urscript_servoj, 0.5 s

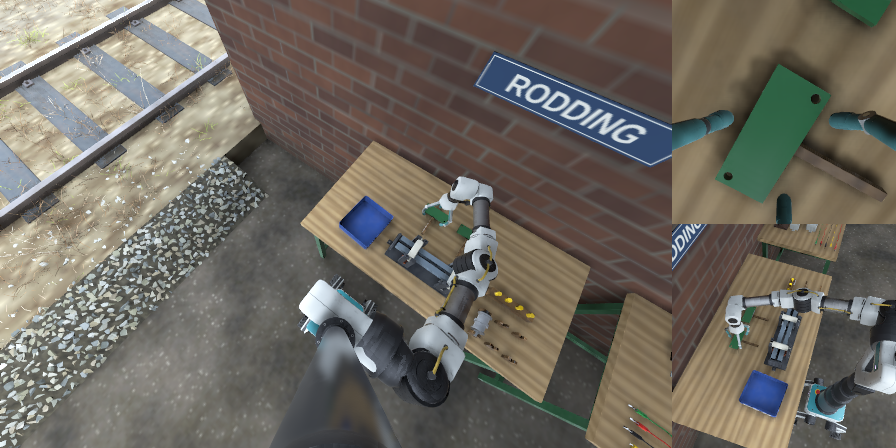R joints 73 10 -81 29 -104 77 19, 717 -97 27, 2 0 -100, -100 0 -2, 102, tips 0 -61 200, 48 27 200, -48 28 199. Torso joints 469. Base. Camera 25 29 1119, 28 22 -93, 61 -79 0
servoj([1.2760, 0.1788, -1.4073, 0.5042, -1.8181, 1.3436, 0.3325])
rq_move(106)
set_thumb([0.000, -0.061, 0.200])
set_index([0.048, 0.027, 0.200])
set_middle([-0.048, 0.028, 0.199])
set_torso([0.469])
set_base([0.000, 0.000, 0.0000])

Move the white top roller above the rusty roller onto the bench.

servoj([1.3267, 0.3415, -1.4082, 0.8708, -1.8088, 1.4658, 0.8273])
rq_move(113)
set_thumb([0.000, -0.055, 0.200])
set_index([0.048, 0.028, 0.200])
set_middle([-0.047, 0.028, 0.200])
set_base([0.000, 0.000, 0.0002])
